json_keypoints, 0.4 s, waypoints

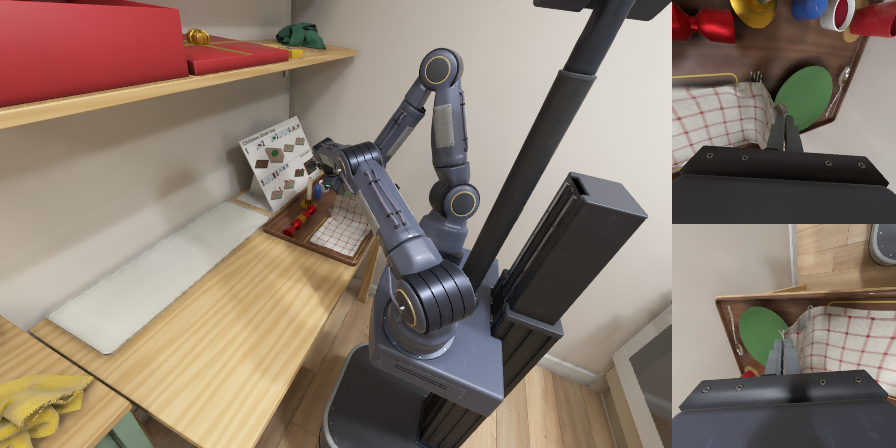R 330 -349 888, 3 -50 -86, 3 87 -50, 3. L 446 -354 888, -18 -49 -85, -3 -86 50, 2. Base. Camera 124 631 1472, 26 -77 -58, -91 -39 11
{"right": {"points": [325.7, -288.7, 991.6, 329.5, -358.5, 893.4, 330.1, -339.0, 882.1]}, "left": {"points": [467.9, -295.6, 990.4, 446.1, -363.9, 893.6, 446.8, -344.6, 882.4]}, "base": [0.0, 0.0, 0.000]}

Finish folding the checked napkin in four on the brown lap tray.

{"right": {"points": [321.9, -169.3, 945.4, 327.5, -224.6, 838.4, 327.8, -202.8, 829.7]}, "left": {"points": [464.4, -173.4, 944.5, 444.5, -229.0, 839.4, 444.9, -207.7, 830.6]}, "base": [0.0, -0.1, 0.000]}
